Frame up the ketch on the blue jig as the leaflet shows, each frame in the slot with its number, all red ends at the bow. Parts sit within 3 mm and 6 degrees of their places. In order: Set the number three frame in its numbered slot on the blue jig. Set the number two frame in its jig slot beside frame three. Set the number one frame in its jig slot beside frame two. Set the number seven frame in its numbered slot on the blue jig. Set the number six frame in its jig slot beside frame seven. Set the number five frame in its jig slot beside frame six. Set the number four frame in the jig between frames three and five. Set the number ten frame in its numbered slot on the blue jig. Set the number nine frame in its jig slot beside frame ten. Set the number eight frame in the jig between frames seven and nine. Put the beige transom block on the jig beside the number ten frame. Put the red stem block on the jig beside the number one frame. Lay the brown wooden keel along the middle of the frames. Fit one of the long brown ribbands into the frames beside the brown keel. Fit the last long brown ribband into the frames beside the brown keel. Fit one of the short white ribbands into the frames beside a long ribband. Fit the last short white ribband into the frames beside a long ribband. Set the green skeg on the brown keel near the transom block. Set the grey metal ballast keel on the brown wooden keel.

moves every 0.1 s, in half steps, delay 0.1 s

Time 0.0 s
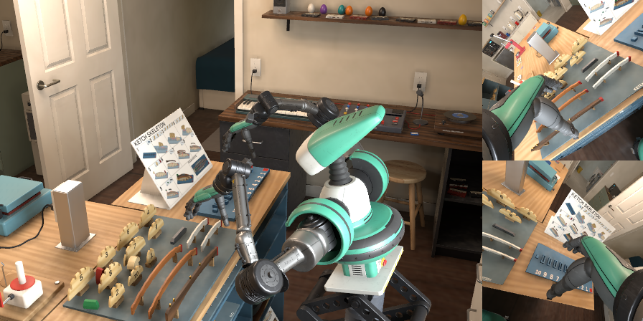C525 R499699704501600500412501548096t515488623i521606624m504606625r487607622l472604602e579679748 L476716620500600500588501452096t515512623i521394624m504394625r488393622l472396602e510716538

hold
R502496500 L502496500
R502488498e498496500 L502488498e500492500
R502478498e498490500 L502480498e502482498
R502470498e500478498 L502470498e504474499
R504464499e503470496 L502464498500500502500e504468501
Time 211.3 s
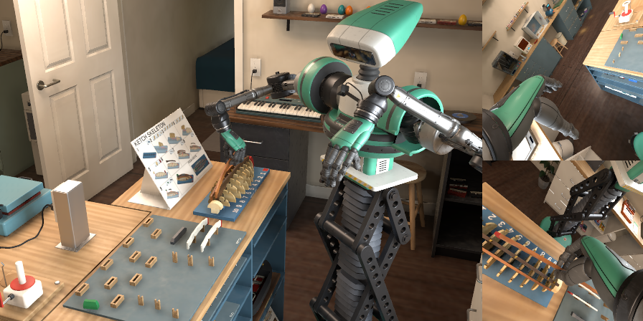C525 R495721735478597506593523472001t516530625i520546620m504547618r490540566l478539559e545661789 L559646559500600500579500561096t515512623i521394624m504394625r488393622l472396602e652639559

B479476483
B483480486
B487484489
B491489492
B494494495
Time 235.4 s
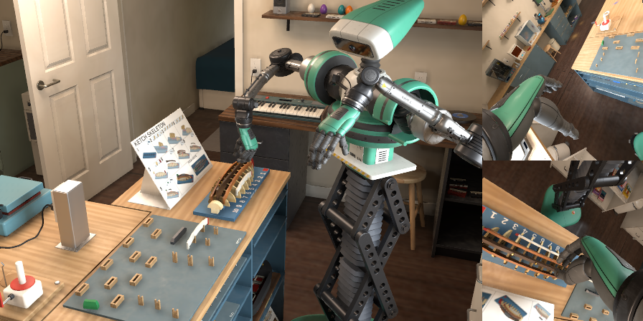C525 R499720742451583528569556455010t516531625i521557625m503557626r490540566l478539559e546646805 L556646576500600500583500556096t515512623i521394624m504394625r488393622l472396602e649638570

R488512530503566496500e516546503
R491514525501572494500e511544498
R494520519501576492500e509552494
R495522507502580490500e503556486
R497524493502582488500e498560479
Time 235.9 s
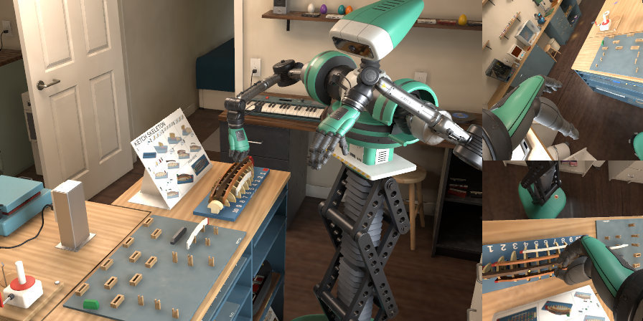C525 R498724749484584552531555422010t516531625i521557625m503557626r490540566l478539559e548660803 L556646576500600500583500556096t515512623i521394624m504394625r488393622l472396602e649638570

R498524477503584486500
R497524461505582487500
R494522446507580485500e472556454
R488518433509578485500e465552447
R478512421510576490500e459546437
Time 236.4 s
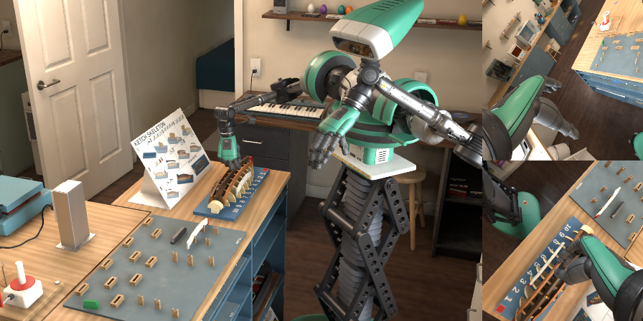C525 R498730740536580549476558423010t516531625i521557625m503557626r490540566l478539559e543676792 L556646576500600500583500556096t515512623i521394624m504394625r488393622l472396602e649639570

R468508411511574494500e454540430
R455504402514572501500e451530424
R446500398515570507500e450522419
R438494399514568515500e452510420
R435490402512564521500e456502422
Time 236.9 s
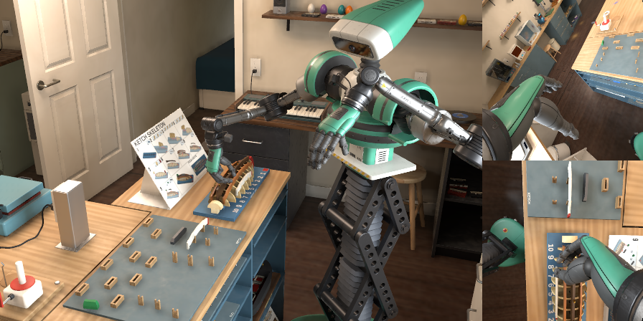C525 R488732713562575524435566462010t516531625i521557625m503557626r490540566l478539559e529684771 L556646576500600500583500556096t515512623i521394624m504394625r488393622l472396602e649638570

R434484406512560525500e459494425
R437478413509556526500e462490430
R442472420505550527500e467486435
R446470429503544529500e474482444
R452468440503538527500e479480451
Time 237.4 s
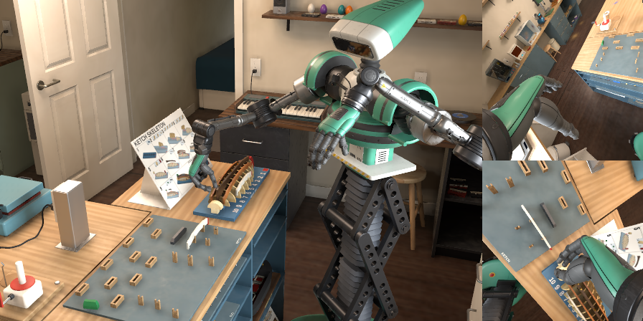C525 R471727689551586501414550507010t516531625i521557625m503557626r490540566l478539559e519680752 L556646576500600500583500556096t515512623i521394624m504394625r488393622l472396602e649639570

R463470450502532523500e483482458
R469474458498526520500e486484465
R475478469499520518500e491486474
R484484479500514512500e493490482
R492490488499508506500
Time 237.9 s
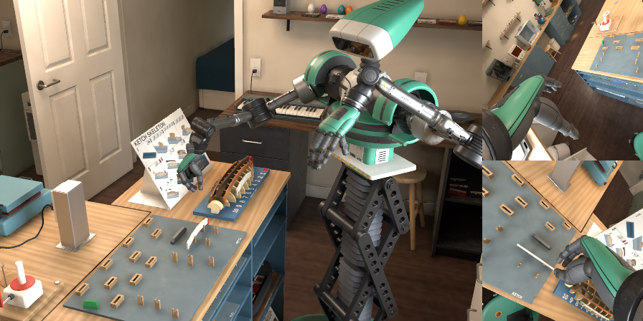C525 R461720677533594492411534529010t516531625i521557625m503557626r490540566l478539559e516677744 L556646576500600500583500556096t515512623i521394624m504394625r488393622l472396602e649638570

R497496495
hold
hold
hold
R500514502
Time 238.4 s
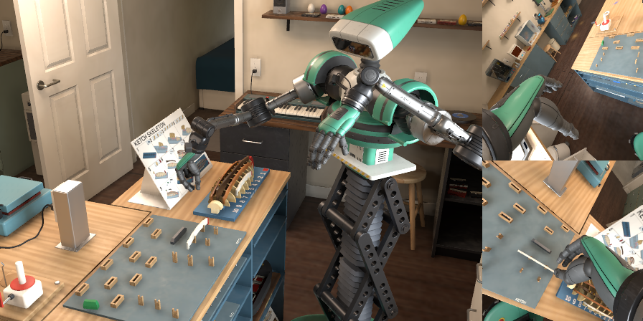C525 R460719675530595490411532532010t516531625i521557625m503557626r490540566l478539559e516676743 L556646576500600500583500556096t515512623i521394624m504394625r488393622l472396602e649639570

R500530502
R502552500500502502500
R502570500
R500584502
R500590500
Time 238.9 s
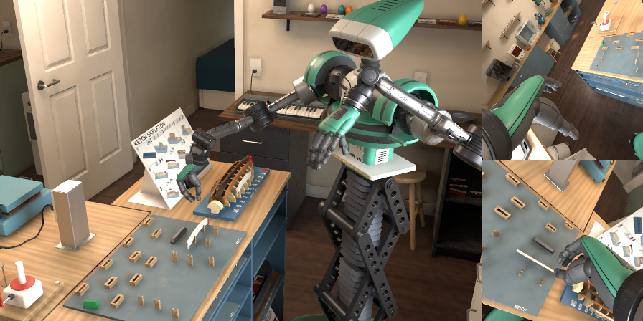C525 R460734676530595490411532533010t516531625i521557625m503557626r490540566l478539559e519681742 L556646576500600500583500556096t515512623i521394624m504394625r488393622l472396602e649639570

R500582500
R500568500
R500546500
R500524500
R500510500
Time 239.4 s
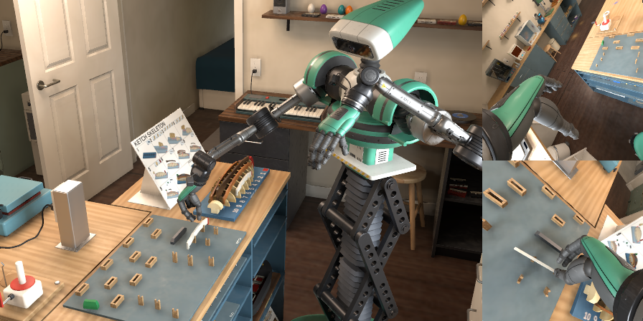C525 R460750676530595490411531533010t516531625i521557625m503557626r490540566l478539559e521685739 L556646576500600500583500556096t515512623i521394624m504394625r488393622l472396602e649639570

R500504500
R500502500
hold
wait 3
Rt500494500i500495498m501495497
hold
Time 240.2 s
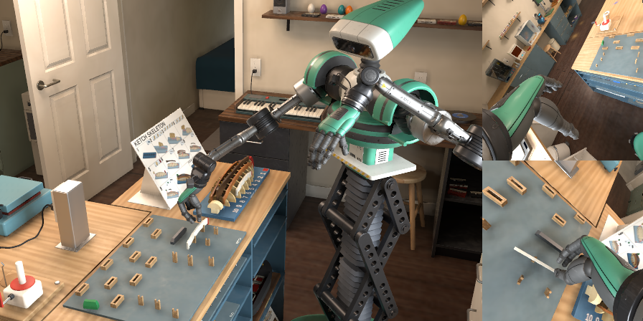C525 R460751675530595490411531533010t516531625i521557625m504557626r490540566l478539559e522685739 L556646576500600500583500556096t515512623i521394624m504394625r488393622l472396602e649639570

Rt500494500i500495498m501495497
Rt499493500i499495498m500495497
Rt499493500i499495498
Rt499493500m500497498
Ri500498499m500498498
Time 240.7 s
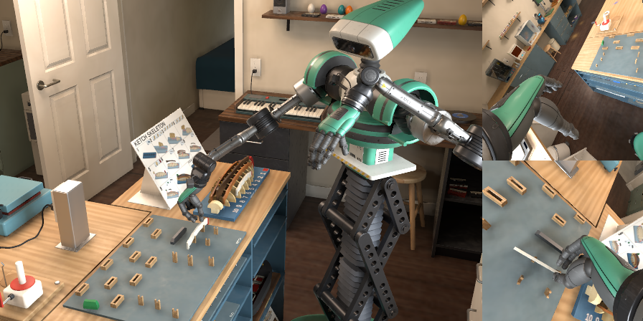C525 R460751676530595490411531533013t515520625i520548622m504548621r490540566l478539559e522685739 L556646576500600500583500556096t515512623i521394624m504394625r488393622l472396602e649639570

hold
Ri500499499m500499498
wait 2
R504510501i500499499
R506520501500498502500
R504526501
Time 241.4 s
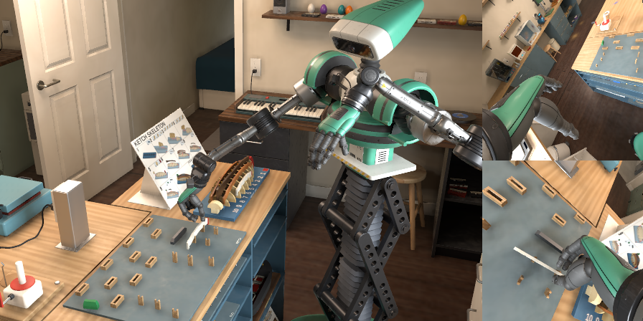C525 R460752676529595490411531532013t515517625i520545620m504546618r490540566l478539559e522686739 L556646576500600500583500556096t515512623i521394624m504394625r488393622l472396602e649639570

R500526502
R502522500
R504514499
R505506497
R504502499
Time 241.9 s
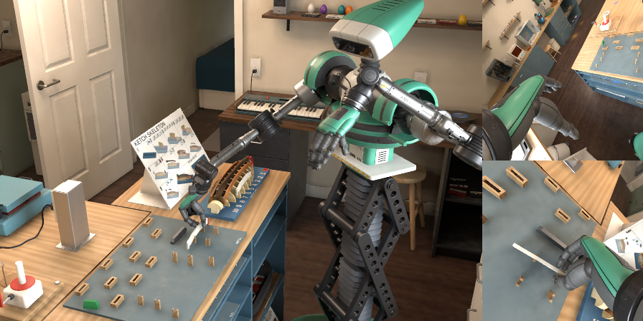C525 R461758676529595490410531532013t515517625i520545619m504546618r490540566l478539559e523687738 L556646576500600500583500556096t515512623i521394624m504394625r488393622l472396602e649639570

hold
R502500500
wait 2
Rt501508499
Rt501507500
Rt500507500
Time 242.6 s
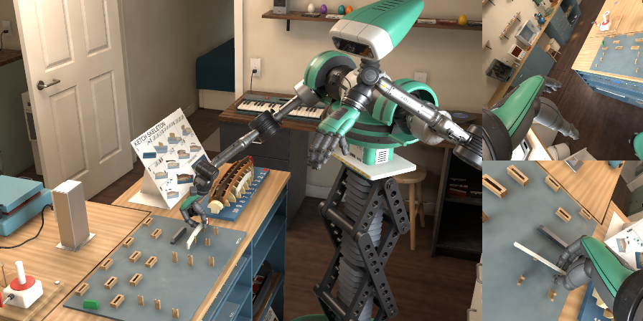C525 R461758675529595490410531532010t515521625i520545619m504546618r490540566l478539559e523687738 L556646576500600500583500556096t515512623i521394624m504394625r488393622l472396602e649639570

Rt500505500
Rt501506499
Rt501506499
Rt501505500
Rt501505500
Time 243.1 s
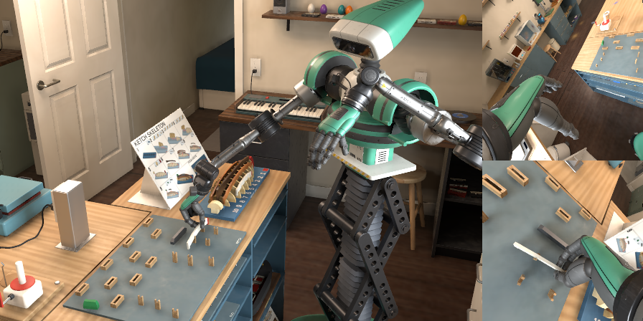C525 R461758675529595490410531532003t516528624i520546620m504546618r490540566l478539559e523687738 L556646576500600500583500556096t515512623i521394624m504394625r488393622l472396602e649639570

hold
Rt500505500i500498500
Ri500498499
Rt500505500i500497499
R500498500e496494501
R500488500
